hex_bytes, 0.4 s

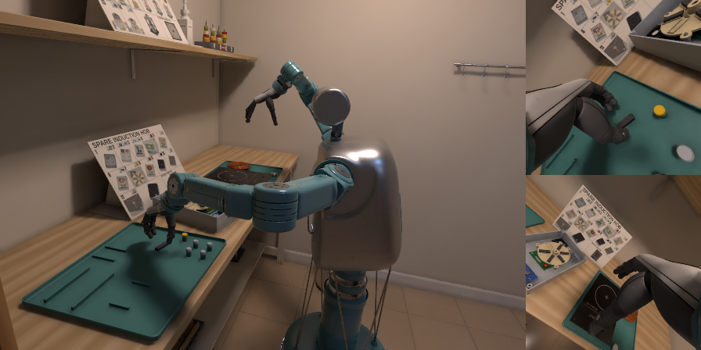R 7 199 1270, 0 100 0, -96 0 27, 96, tips 15 -12 123, 21 106 124, 4 106 125. L -274 487 818, -2 100 2, 88 3 -47, 50, tips 15 -16 124, 23 -84 125, 6 -79 125. Base. Camera 529, 2 32 95, 100 -6 0

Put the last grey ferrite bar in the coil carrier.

8008008008008008000008008008008008008008008008007FD80080F800800800B597FF7DC8018008B7805800861802800800800
